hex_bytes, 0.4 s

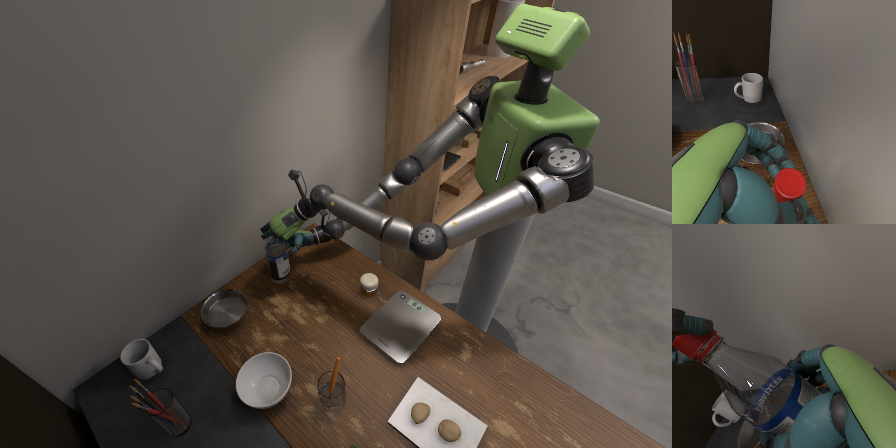R -240 888 855, -52 7 -85, -85 -1 52, 61, tips 16 18 124, 21 93 125, 5 94 125, -12 94 122, -27 91 109. L -246 774 855, -49 74 46, 68 -1 73, 27, tips 19 -24 125, 23 -66 125, 6 -66 124, -10 -43 56, -22 -42 51. Camera 1012, -3 67 74, 100 5 0

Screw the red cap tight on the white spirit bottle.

80080080080080080084F8008008008008008007FB80780C8007F17FD80D80A7FA8027F78006FF7F2924E057F380180080080080080A7F280E800800800800800800
